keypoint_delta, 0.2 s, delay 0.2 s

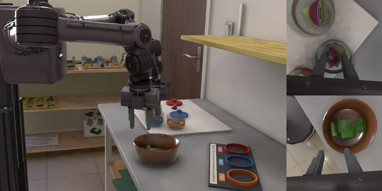R -1 354 992, 3 98 18, 98 0 -18, 42. L 56 441 1345, 6 100 -7, -71 -1 -71, 31. Base. Camera 490, 1 25 97, 100 -2 0

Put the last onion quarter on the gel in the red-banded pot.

R500500500500500500500500500 L501493500 B500500500
